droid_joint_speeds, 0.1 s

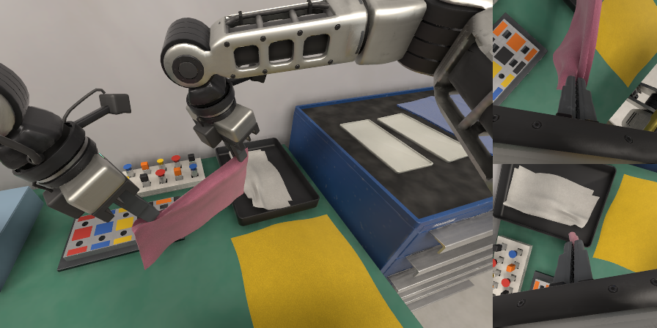R joints 110 25 -103 101 91 -98 -45, 454 -135 199, 17 -33 -93, -89 -45 0, 2. L joints 110 39 -101 120 -74 61 16, 367 36 198, 5 -39 -92, -89 -44 14, 2. Torso joints 403. Base. Head -20 40. Camera 120 -29 466, 72 -26 -64, -34 -94 0

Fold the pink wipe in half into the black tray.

[-0.05, 0.23, -0.04, -0.21, -0.26, 0.18, -0.82, 1.00, -0.04, -0.50, 0.00, -0.37, -0.08, -0.12, 0.59, 1.00, 0.000, 0.000, 0.000, 0.00, 0.00, 0.00]
